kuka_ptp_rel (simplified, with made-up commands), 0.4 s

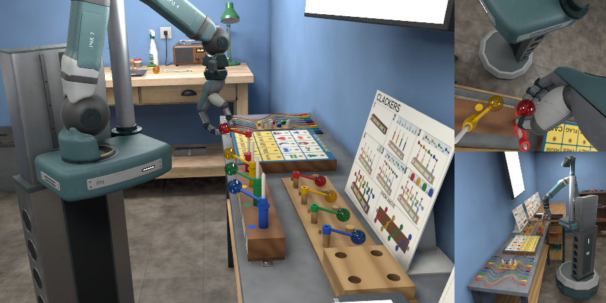R joints -78 4 123 55 -126, 171 349 196, 54 21 -81, -74 -35 -58, 27, tips 15 24 124, 24 66 125, 6 66 125. Torso joints 618. Base. Camera 1101 -461 541, -71 63 -32, 67 74 -2

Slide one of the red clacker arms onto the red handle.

PTP_REL {A1 0.03, A2 2.14, A3 1.47, A4 -3.60, A5 -0.03}
GRIP(11.2)
